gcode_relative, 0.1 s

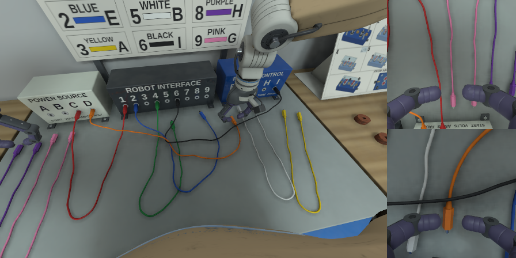R 413 -213 19, 0 -1 -100, -17 99 -1, 22, tips 0 -20 130, 0 19 130. L 345 340 125, 0 0 -100, 0 100 0, 23, tips 0 20 131, 0 -19 131. Base. Camera 108 -12 415, 59 -11 -80, -18 -98 0

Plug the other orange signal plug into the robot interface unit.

T1 G91 G1 X0.0 Y0.0 Z-4.9 A0.0 B0.0 C0.0 S22.3
